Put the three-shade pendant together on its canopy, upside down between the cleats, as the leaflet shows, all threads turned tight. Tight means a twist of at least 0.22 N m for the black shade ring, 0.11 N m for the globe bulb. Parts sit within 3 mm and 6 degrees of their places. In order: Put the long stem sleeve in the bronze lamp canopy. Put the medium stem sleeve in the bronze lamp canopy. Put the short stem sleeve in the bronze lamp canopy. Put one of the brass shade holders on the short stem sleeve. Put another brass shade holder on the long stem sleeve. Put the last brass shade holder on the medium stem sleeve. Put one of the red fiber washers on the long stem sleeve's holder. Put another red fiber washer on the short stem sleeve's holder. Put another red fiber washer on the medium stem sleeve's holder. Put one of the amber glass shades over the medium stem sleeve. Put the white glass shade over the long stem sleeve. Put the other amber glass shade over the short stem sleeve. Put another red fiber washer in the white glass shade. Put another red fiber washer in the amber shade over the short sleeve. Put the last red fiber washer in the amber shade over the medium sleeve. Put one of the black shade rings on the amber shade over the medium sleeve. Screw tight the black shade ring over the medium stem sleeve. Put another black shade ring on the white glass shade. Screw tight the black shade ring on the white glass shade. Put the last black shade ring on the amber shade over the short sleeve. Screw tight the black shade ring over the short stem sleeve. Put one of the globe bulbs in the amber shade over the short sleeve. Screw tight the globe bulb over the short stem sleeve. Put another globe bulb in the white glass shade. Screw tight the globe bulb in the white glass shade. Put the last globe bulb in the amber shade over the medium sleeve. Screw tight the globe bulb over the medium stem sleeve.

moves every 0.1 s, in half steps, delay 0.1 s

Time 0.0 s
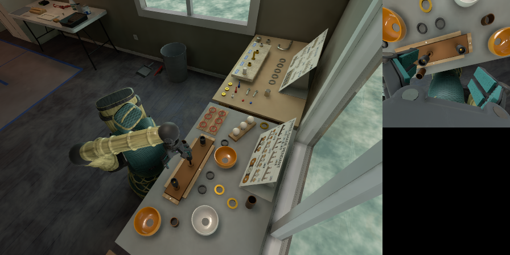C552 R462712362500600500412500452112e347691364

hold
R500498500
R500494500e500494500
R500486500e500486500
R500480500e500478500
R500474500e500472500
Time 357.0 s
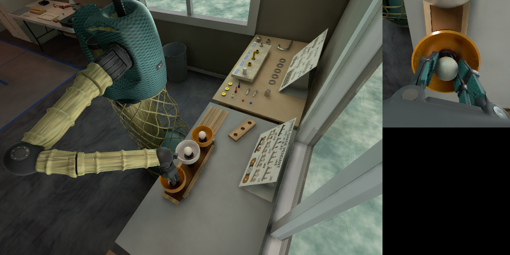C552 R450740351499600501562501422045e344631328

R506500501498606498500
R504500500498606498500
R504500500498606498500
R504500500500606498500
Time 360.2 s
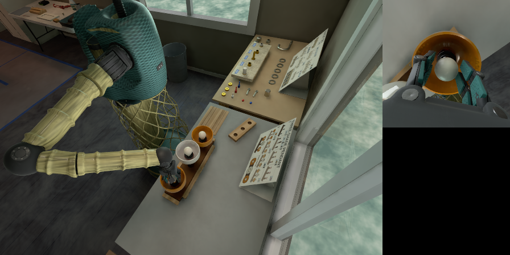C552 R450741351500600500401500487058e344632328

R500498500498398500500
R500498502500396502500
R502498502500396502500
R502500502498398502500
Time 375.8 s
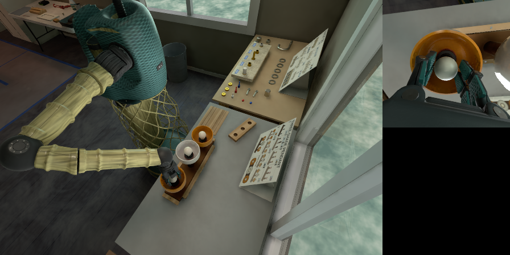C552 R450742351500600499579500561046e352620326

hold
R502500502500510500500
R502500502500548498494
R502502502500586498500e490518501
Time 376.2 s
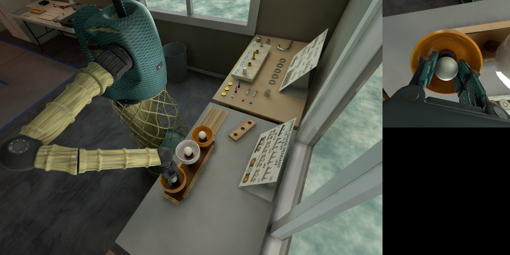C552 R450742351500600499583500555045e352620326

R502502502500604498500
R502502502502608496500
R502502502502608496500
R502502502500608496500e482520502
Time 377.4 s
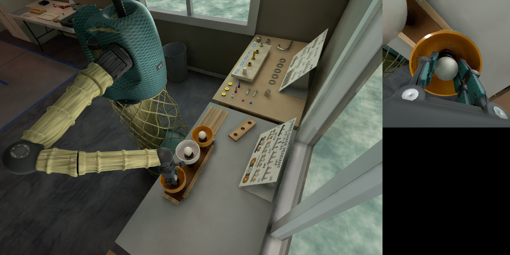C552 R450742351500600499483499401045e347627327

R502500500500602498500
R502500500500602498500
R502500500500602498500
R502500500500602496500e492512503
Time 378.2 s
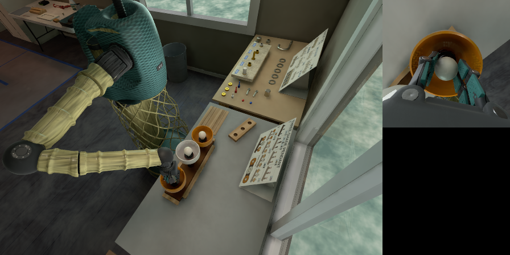C552 R450743351499600499401499510045e348628327

R502500500500564496500
R502500500500544496500
R502500502500526498500
hold
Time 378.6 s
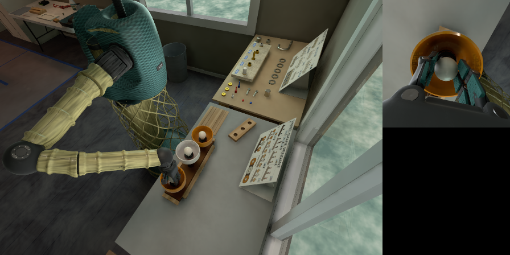C552 R450743351500600499413501549045e347629327

hold
R500500502500500500500
hold
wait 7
R500498502500500500513
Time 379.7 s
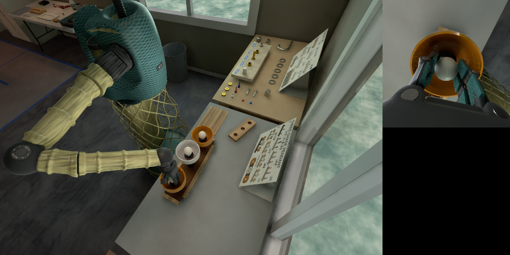C552 R450743351500600499413501550045e347629327

hold
hold
hold
R502488500500502500500
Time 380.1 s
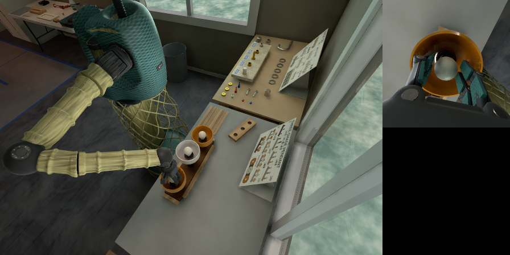C552 R450742351500600499413501550058e346629327

R502468500
R500440500
R498416502
R498404502502500500540
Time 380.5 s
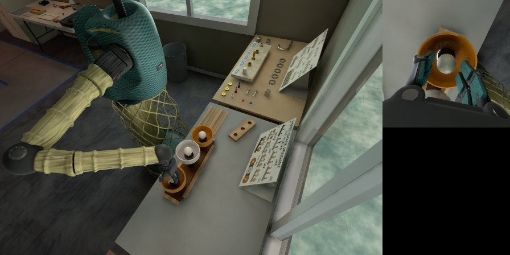C552 R450733351501600499414501551058e341632329

R500400502502502500540
R502402502500500502540
R502408502500500502538
R500422502
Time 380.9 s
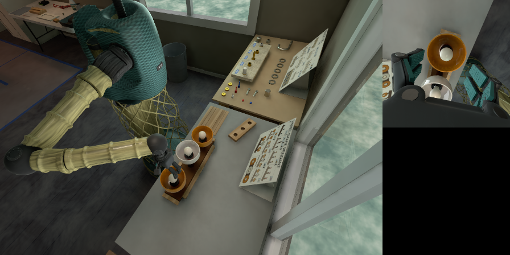C552 R450712351501600500414501551103e332641333

R500444502
R500466500
hold
hold
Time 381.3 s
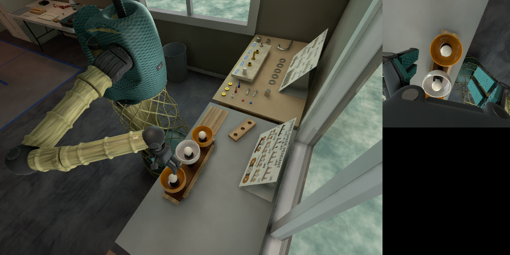C552 R450702351501600500414501551112e331643333

hold
R500498502
hold
hold
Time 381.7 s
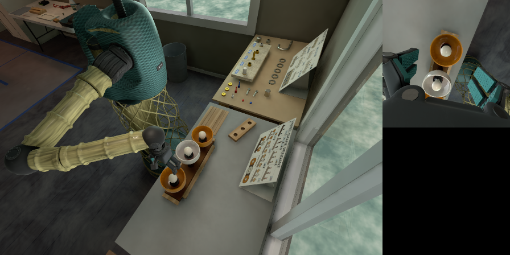C552 R450702351500600500414500551112e331642333

hold
hold
hold
hold
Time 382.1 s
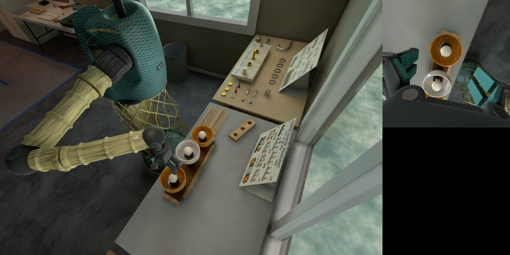C552 R450702351500600500414500551112e331642333

done
